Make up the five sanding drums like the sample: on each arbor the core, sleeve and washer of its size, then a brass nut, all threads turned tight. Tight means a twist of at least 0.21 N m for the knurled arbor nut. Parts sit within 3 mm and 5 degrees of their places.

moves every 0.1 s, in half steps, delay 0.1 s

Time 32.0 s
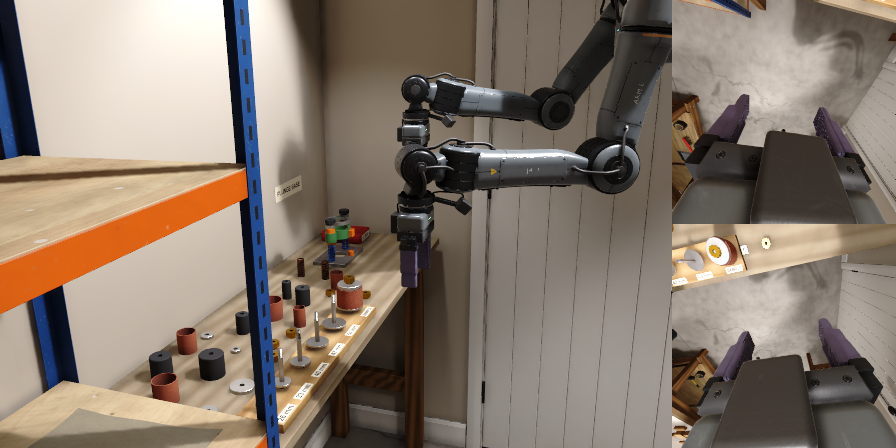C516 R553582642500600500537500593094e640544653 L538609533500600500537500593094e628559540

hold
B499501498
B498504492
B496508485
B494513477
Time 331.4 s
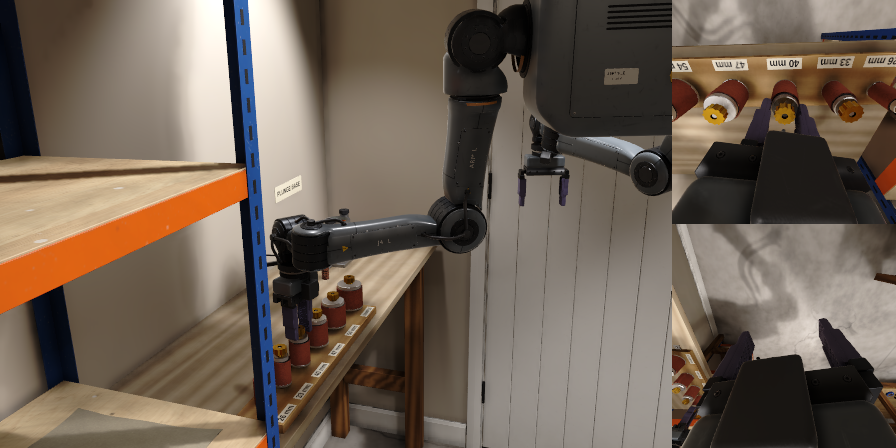C516 R637607651500600500599500489094e671568570 L478644547500600500451500413037e558585540

L500500500500398500500
L499500498500396500500
L499498498498396501500
L502500499498396501500
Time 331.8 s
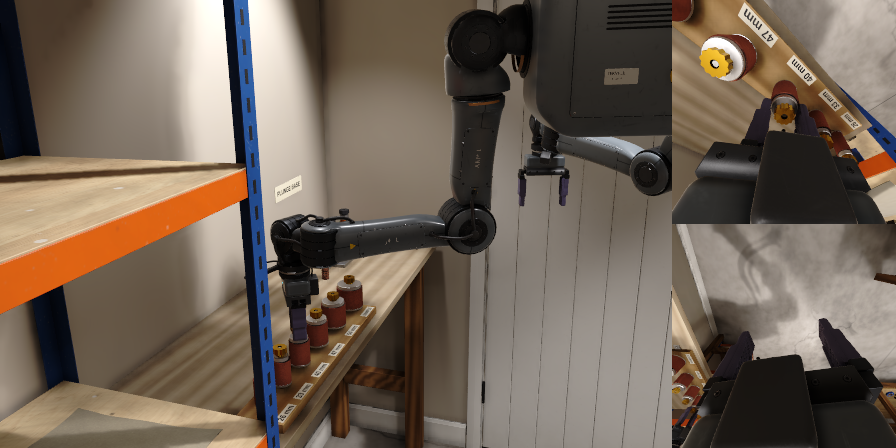C516 R637607651500600500599500489094e671568570 L478644547500600500527500404037e563585539

L500500500500396500500
L500500500500396500500
L500500500498398501500
L500500500498398501500
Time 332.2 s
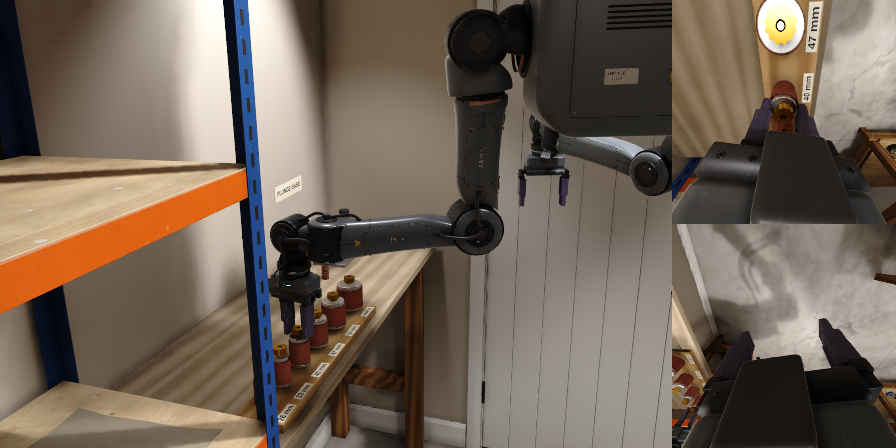C516 R637607651500600500599500489094e671568570 L478644547500600500588500453037e566585537

L500498500500398500500
L501498502500396500500
L500500500498396501500
L499500498498398501500
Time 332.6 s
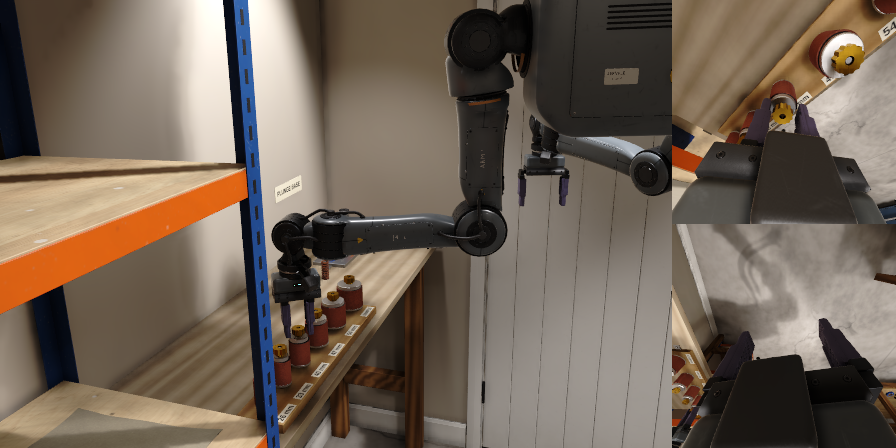C516 R637607651500600500599500489094e671568570 L478644547500600500595500531037e568585535

L500500500500396500500
L501500502500396500500
L500500500500398500500
L499500498500398500500
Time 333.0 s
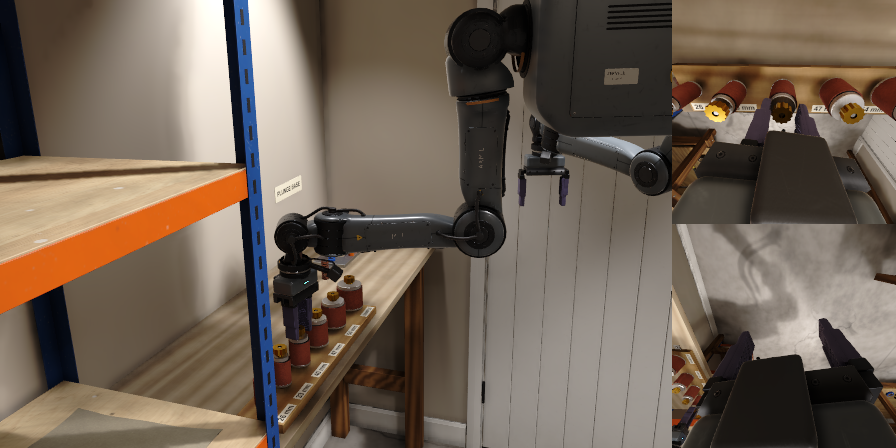C516 R637607651500600500599500489094e671568570 L478644547500600500535500594037e567585533

L500500500500396500500
L500500500498396501500
L500500500498398501500
L498500501500398500500
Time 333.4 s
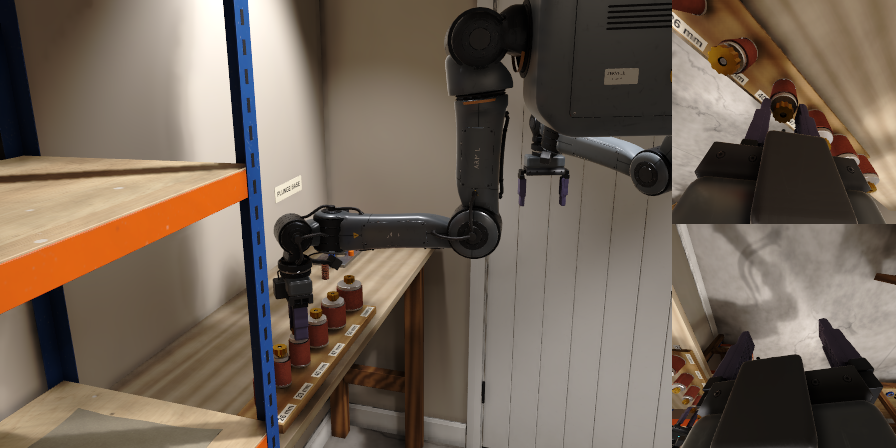C516 R637607651500600500599500489094e671568570 L478644547500600500466500594037e565585531

L500500500500396500500
L500498500500396500500
L500498500500398500500
L500500500500398500500
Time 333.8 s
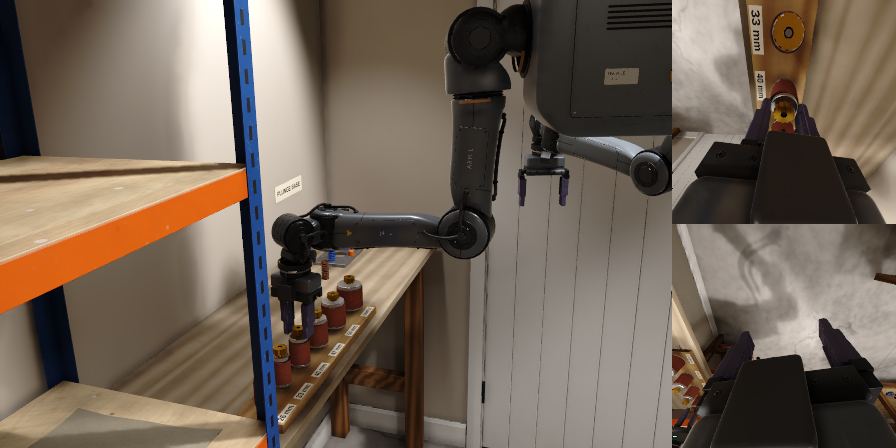C516 R637607651500600500599500489094e671568570 L478644547500600500409500540037e561585531

L500500500500396500500
L500500500500396500500e487498499
L498500501500396500500e496498501
L500500500499398498500e500500500
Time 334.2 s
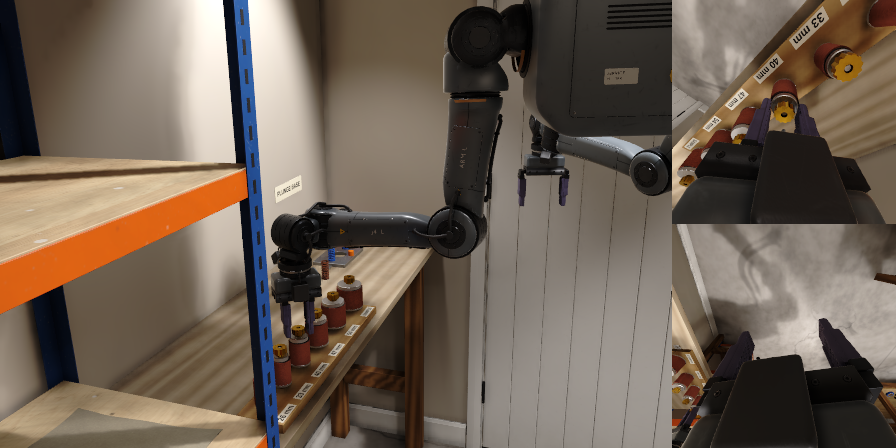C516 R637607651500600500599500489094e671568570 L478644547500600500407500462037e557585530

L500500500500398500500e499500498
L499500498500396500500e500500500
L500500500500396500500e502500499
L500500500500396500500e502500499
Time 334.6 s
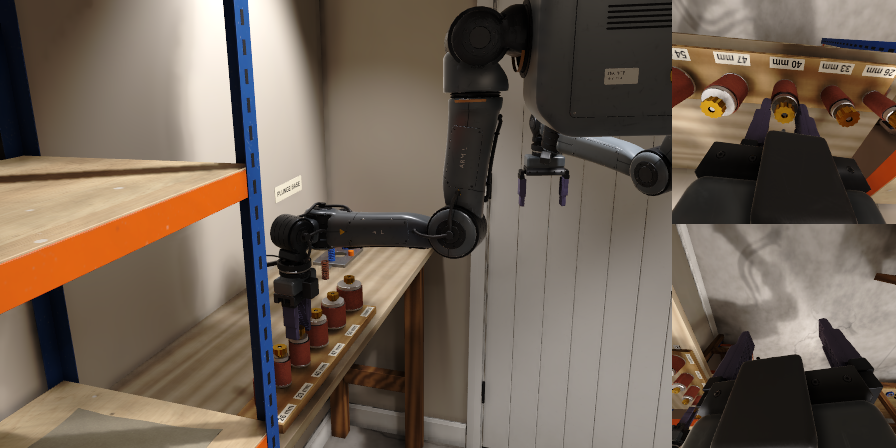C516 R637607651500600500599500489094e671568570 L478644547500600500462500407037e557585530

L500500500500396500500e496498499
L500500500500396500500e491498498
L500500500498396501500e491498496
L502500499500420500500
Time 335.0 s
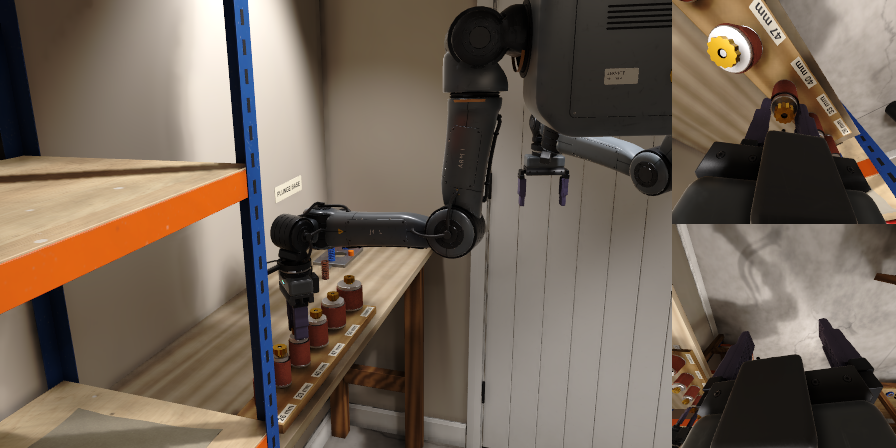C516 R637607651500600500599500489094e671568570 L478644547500600500541500409037e556585530

L500500500500464500500
L498500501500492500500
hold
L500500500500500500478
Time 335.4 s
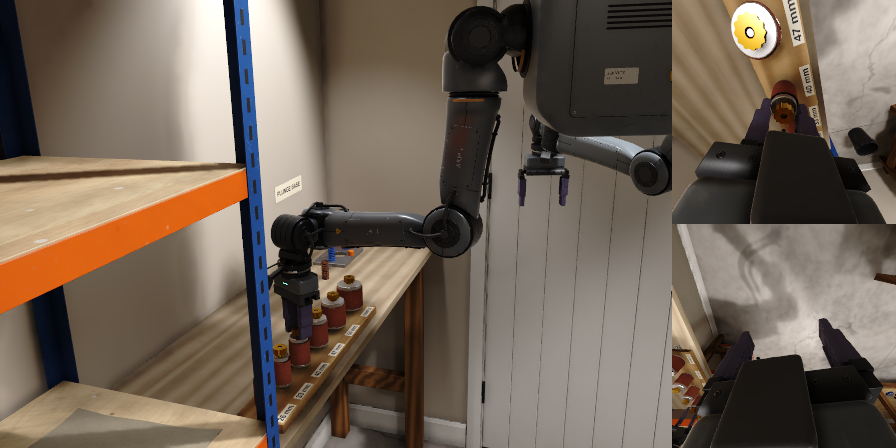C516 R637607651500600500599500489094e671568570 L478644547500600500563500423037e555585530

hold
hold
hold
hold
hold
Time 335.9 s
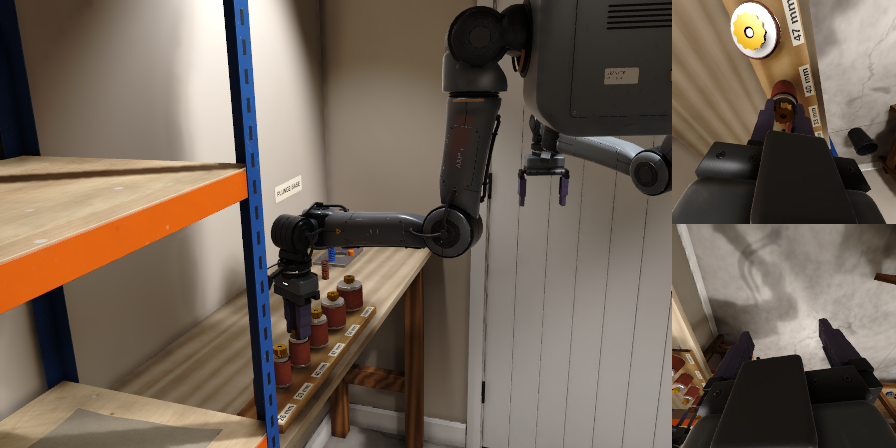C516 R637607651500600500599500489094e671568570 L478644547500600500563500423027e555585530

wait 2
L500500500500546500500
L500500500500592500500
L500500500500606500500
L501500502500606500500
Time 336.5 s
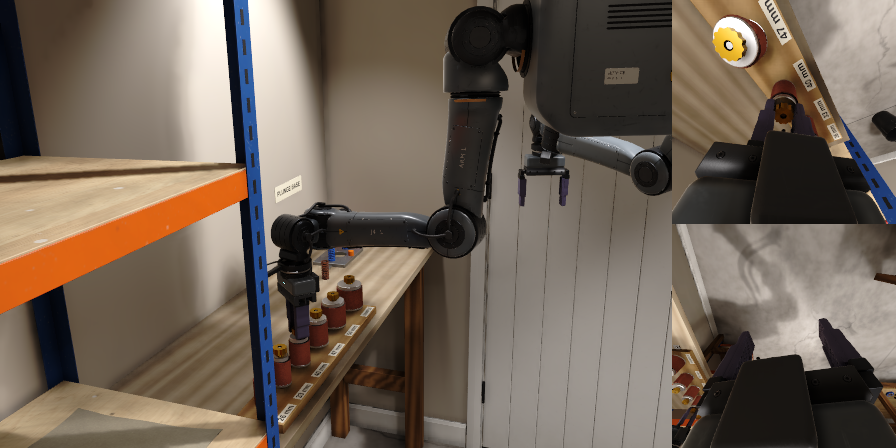C516 R637607651500600500599500489094e671568570 L478644547500600500533500406027e557585530

L501500502500606500500
L499500502500606500500
L499500502500606500500
L499500502500606500500
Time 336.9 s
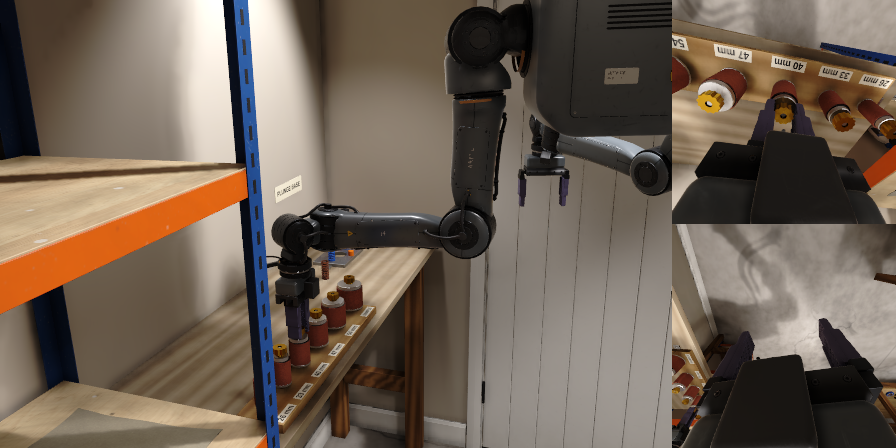C516 R637607651500600500599500489094e671568570 L478644547500600500454500411027e562585531

L501500502500606500500
L501500502500606500500
L501500504500606500500
L501500504500606500500
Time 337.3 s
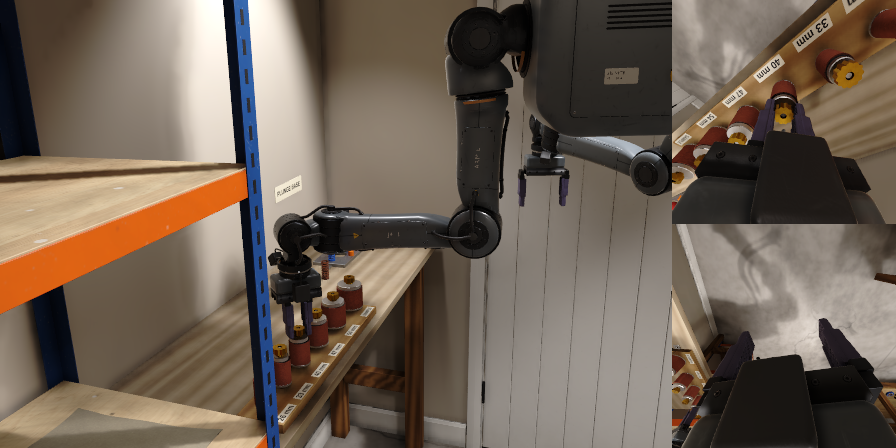C516 R637607651500600500599500489094e671568570 L478644547500600500403500474027e566585532

L501500504502606499500
L501500504501606498500
L501500504499606498500
L503500503500606500500
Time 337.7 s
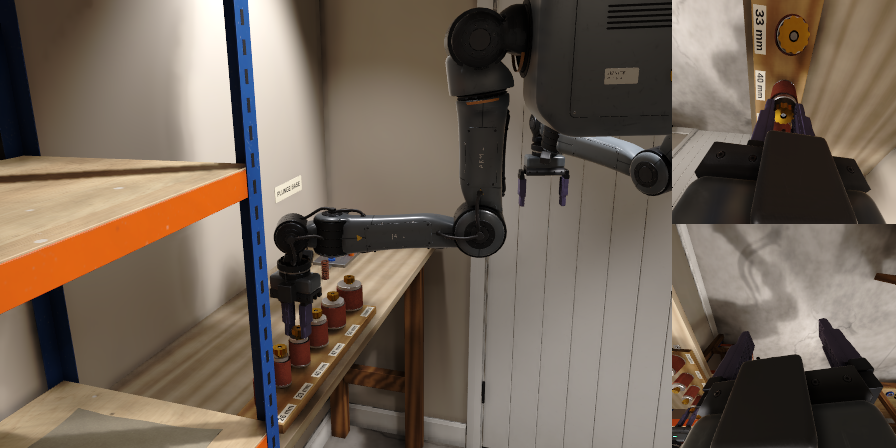C516 R637607651500600500599500489094e671568570 L478644547500600500415500553027e568585533

L503500503500606500500
L503500503501606498500
L503500503501606498500
L502500501499606498500e486500516
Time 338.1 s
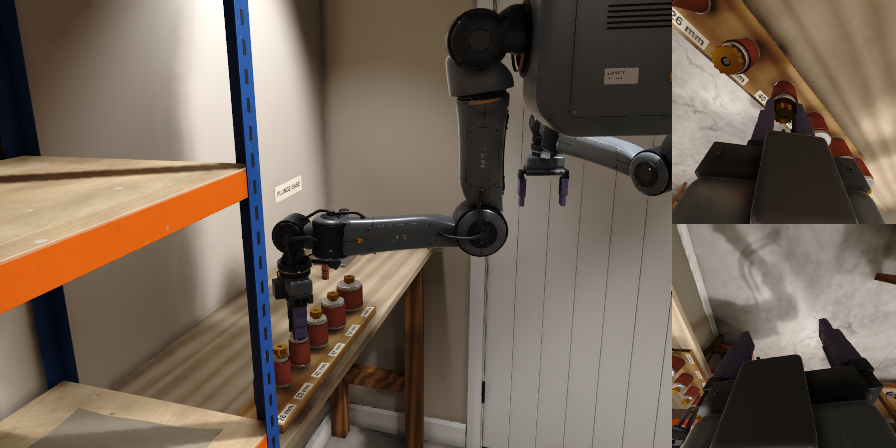C516 R637607651500600500599500489094e671568570 L478644547499600500481500598027e568585535

L502500501499606498500
L502500501499606498500
L502500501500606500500
L502500501500606500500
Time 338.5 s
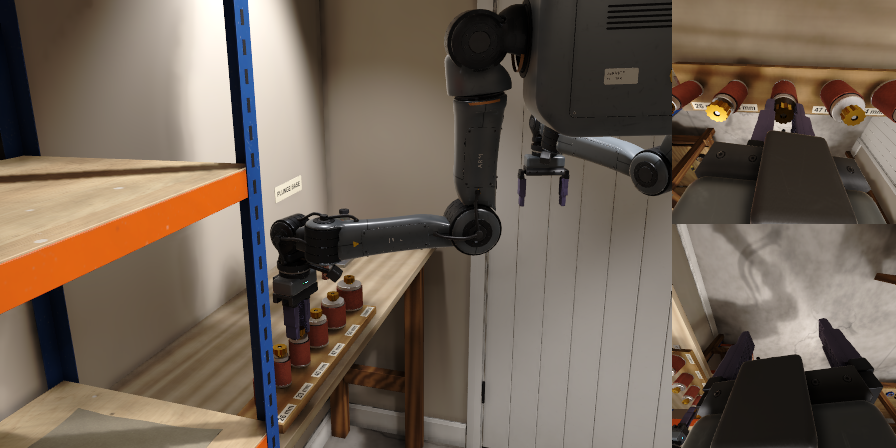C516 R637607651500600500599500489094e671568570 L478644547500600500559500580027e565585537

L502500501500606500500
L502500501499606498500
L502500501499606498500
L502500499500606500500e483498507
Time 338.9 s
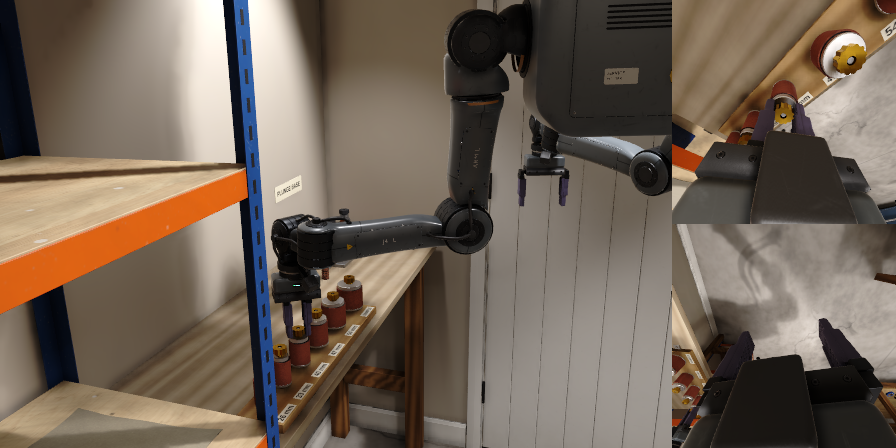C516 R637607651500600500599500489094e671568570 L478644547500600500599500511027e561585539

L500500500500606500500e493498504
L500500500500606500500e499500502
L500500500500606500500e501500502
L501500502500606500500e502498499
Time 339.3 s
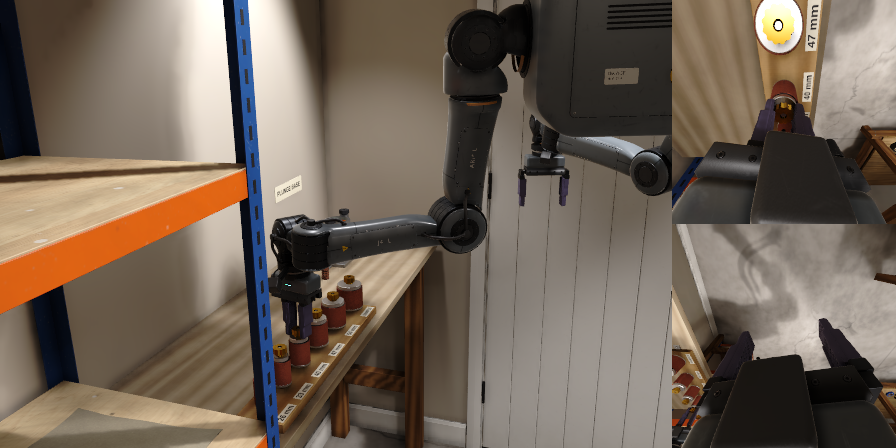C516 R637607651500600500599500489094e671568570 L478644547500600500569500427027e558585540

L501500502500606500500e500498500
L501500502500608500500e500500500
L498500501500608500500e500500500
L499500502500600500500e498500501
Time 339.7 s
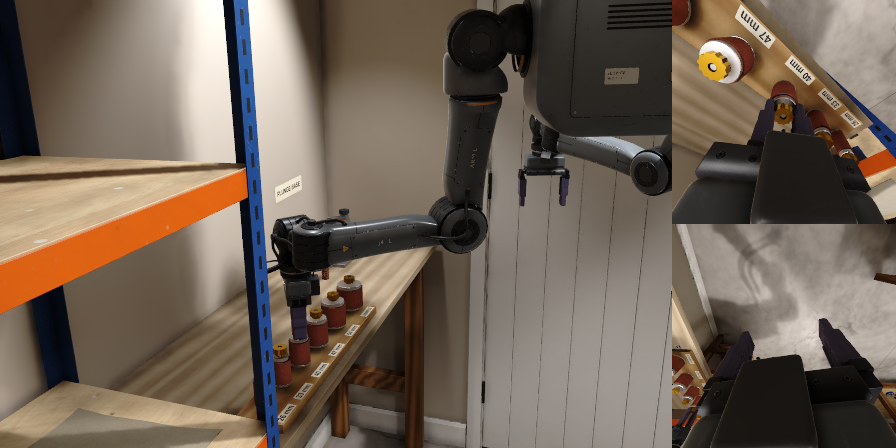C516 R637607651500600500599500489094e671568570 L479644547500600500494500400028e559585540

L499500502500564500500
L499500502500522500500
hold
hold
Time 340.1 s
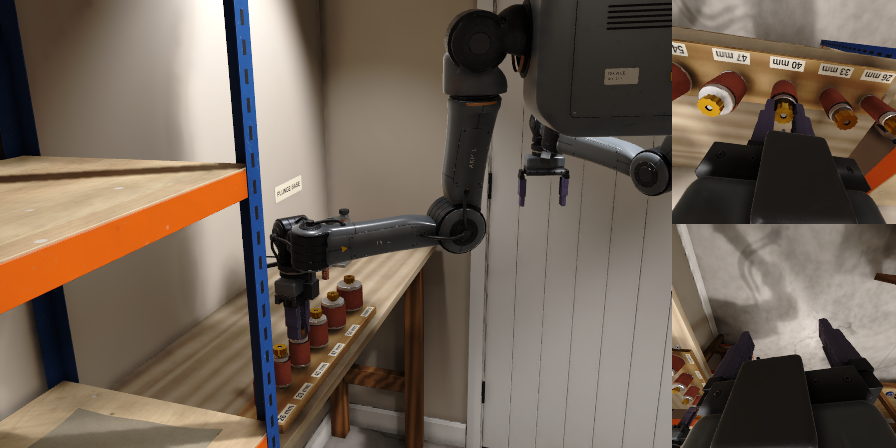C516 R637607651500600500599500489094e671568570 L478644547500600500458500409027e558585540

L501500502500528500500e500498500
L501500502500550500500
L501500502500536500500
L499500502500514500500e502500501
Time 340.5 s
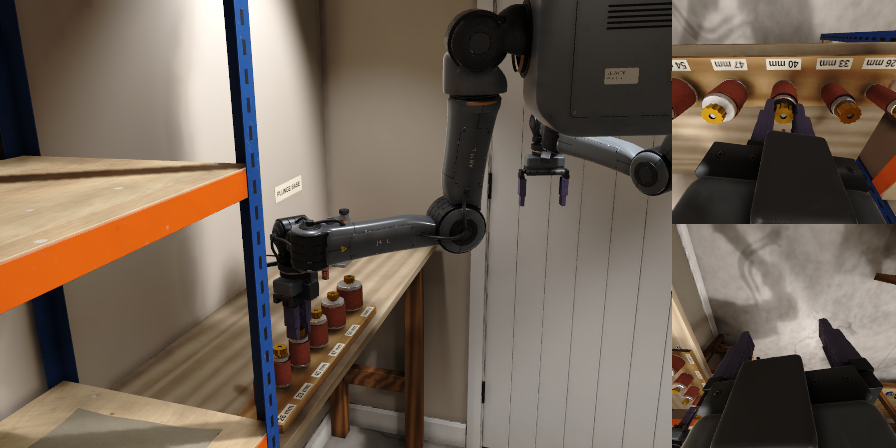C516 R637607651500600500599500489094e671568570 L478644547500600500442500419028e557585540

L501500502
hold
L501500502500500500515
hold
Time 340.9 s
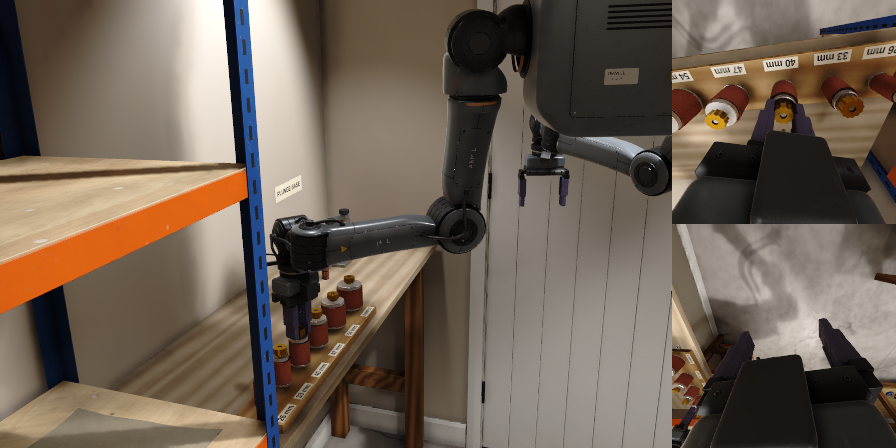C516 R637607651500600500599500489094e671568570 L478644547500600500437500422027e558585540

hold
hold
hold
hold
L500500500500492500500
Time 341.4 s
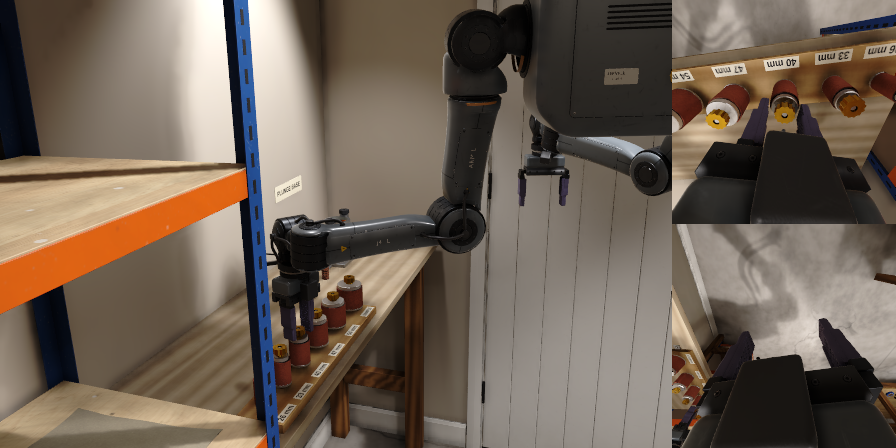C516 R637607651500600500599500489094e671568570 L478644547500600500437500423042e558585540

L500500500500454500500
L500496500500420500500
L500474500500442500500
L502452499500480500512
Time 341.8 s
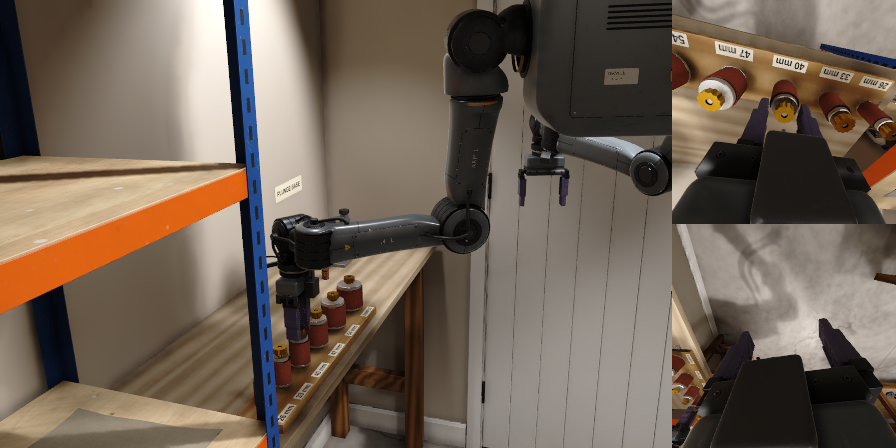C516 R637607651500600500599500489094e671568570 L478642547500600500472500404042e560585543

L508444500
L524446498500500500529
L554452492
L574458489499502498517
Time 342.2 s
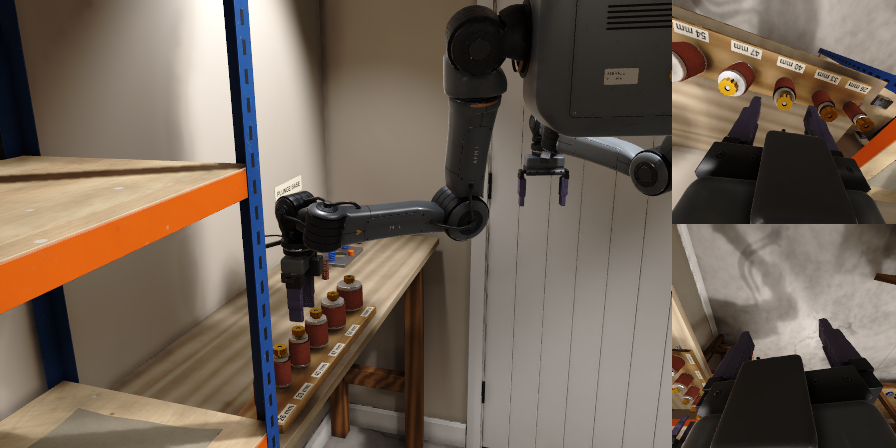C516 R637607651500600500599500489094e671568570 L482631547499600501474500403070e563583554

L568466490
L548476493
L526488495
hold
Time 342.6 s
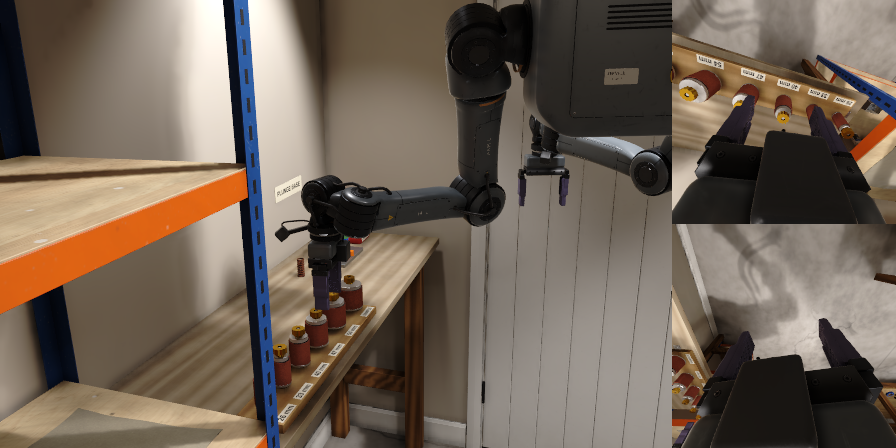C516 R637607651500600500599500489094e671568570 L495624545500600500473500404080e573579566

L500500500
hold
hold
hold
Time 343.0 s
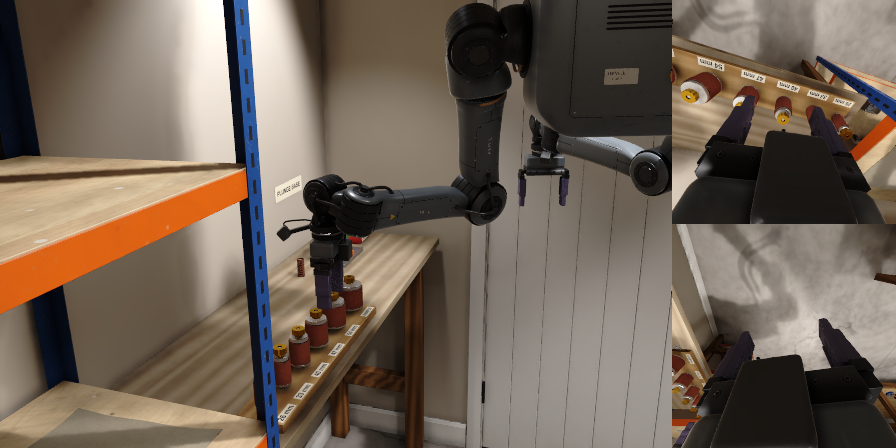C516 R637607651500600500599500489094e671568570 L496624545500600500473500404080e574579566

hold
hold
hold
hold
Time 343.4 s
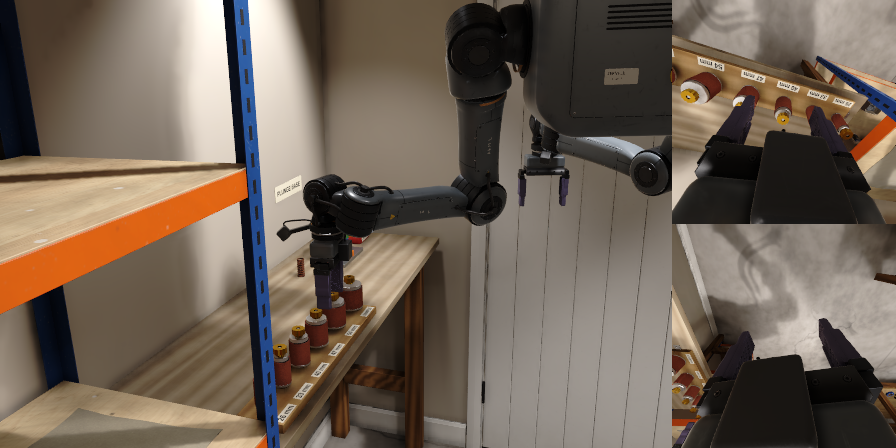C516 R637607651500600500599500489094e671568570 L496624545500600500473500404080e574579566

hold
hold
hold
hold
